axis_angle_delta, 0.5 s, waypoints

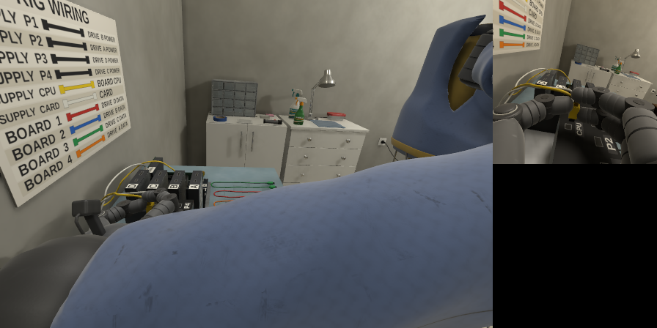R 264 -1041 986, -100 0 -8, -2 98 18, 0, tips 0 -14 158, 15 5 158, -15 13 161. Base. Camera 622 -898 1231, -91 9 -41, 6 100 7

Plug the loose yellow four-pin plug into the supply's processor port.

position: 0.0 -0.2 -0.4; rotation: 0.28 0.89 0.37 0.9; thumb: 0.0 1.2 -0.7; index: 0.0 -0.6 -0.4; middle: 0.0 -1.3 -0.6
base: 0.0 0.0 0.0
